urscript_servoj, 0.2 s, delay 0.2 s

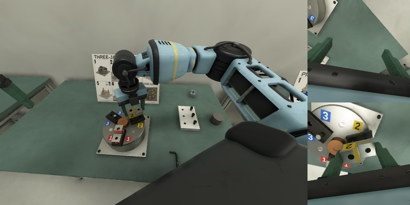R joints 123 26 -92 101 -85 89 74, 488 -86 158, 1 0 -100, 1 -100 0, 68. L joints 137 44 -87 93 106 -106 51, 514 252 303, -1 0 -100, 0 100 0, 110. Torso joints 403. Base. Head -26 46. Camera 188 -35 508, 63 -30 -72, -44 -90 0
servoj([2.1477, 0.4619, -1.6080, 1.7598, -1.4855, 1.5583, 1.2907]) # right
rq_move(98) # right
servoj([2.3827, 0.7727, -1.5211, 1.6215, 1.8425, -1.8445, 0.8933]) # left
rq_move(0) # left
set_torso([0.403])
set_base([0.000, 0.000, 0.0000])
set_head([-0.4517, 0.8014])

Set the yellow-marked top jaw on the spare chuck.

servoj([2.1484, 0.4553, -1.6473, 1.7449, -1.4746, 1.5338, 1.2785]) # right
rq_move(121) # right
servoj([2.3893, 0.7728, -1.5179, 1.6217, 1.8452, -1.8493, 0.8951]) # left
set_torso([0.400])
set_head([-0.4497, 0.8002])
